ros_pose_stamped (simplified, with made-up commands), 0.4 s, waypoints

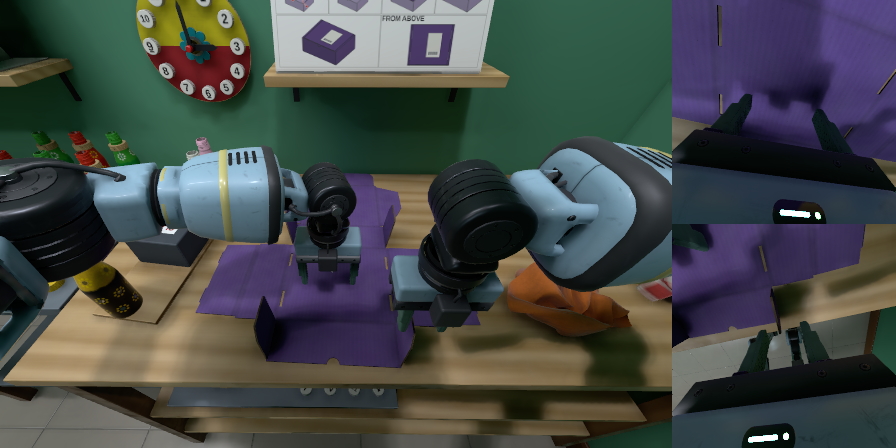R 394 -123 893, 0 0 -100, -1 -100 0, 44. L 526 15 814, -1 1 -100, 0 -100 -1, 85. Base. Head 0 43. Camera 218 0 1249, 73 0 -68, 0 -100 0
right_pose: {position: {x: 0.3939, y: -0.1233, z: 0.8928}, orientation: {x: -1.000, y: 0.006, z: -0.002, w: 0.000}}
right_gripper: {position: 0.0440}
left_pose: {position: {x: 0.5260, y: 0.0149, z: 0.8138}, orientation: {x: -1.000, y: -0.001, z: 0.003, w: 0.006}}
left_gripper: {position: 0.0849}
base: {forward: 0.0000, left: 0.0000, turn_left: 0.000}
head: {pan: 0.001, tilt: 0.752}

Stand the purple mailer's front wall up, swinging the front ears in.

right_pose: {position: {x: 0.3879, y: -0.1088, z: 0.8789}, orientation: {x: -1.000, y: 0.023, z: -0.002, w: 0.000}}
left_pose: {position: {x: 0.5236, y: 0.0269, z: 0.7889}, orientation: {x: -1.000, y: 0.017, z: 0.003, w: 0.006}}
head: {pan: -0.002, tilt: 0.751}
